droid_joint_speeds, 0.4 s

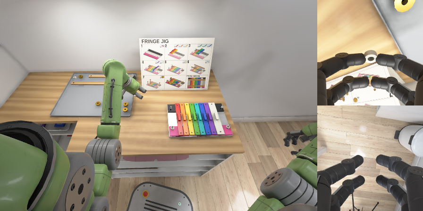R joints 40 -5 89 32 112 157 47, 423 -484 94, -1 0 -100, 91 42 -1, 18, tips 18 -17 147, 18 17 146, -18 17 146, -18 -17 146. L joints 13 -18 83 54 54 -119 -80, 571 249 77, 39 -15 -91, 36 93 1, 13, tips 19 15 130, 18 -14 131, -18 -8 129, -18 9 129. Torso joints 608. Base. Camera 104 17 646, 58 14 -81, 24 -97 0

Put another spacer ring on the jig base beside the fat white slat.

[0.00, 0.00, 0.00, 0.00, 0.00, 0.00, 0.00, 0.86, 0.000, 0.000, 0.000, 0.000, 0.000, 0.000, 0.000, 0.000, 0.000, 0.000, 0.000, 0.000, -0.59, 0.14, -0.07, -0.08, -0.14, 0.11, 0.11, 1.00, 0.000, 0.000, 0.000, 0.000, 0.000, 0.000, 0.000, 0.000, 0.000, 0.000, -0.002, 0.000, 0.000, 0.000, 0.000, 0.000]
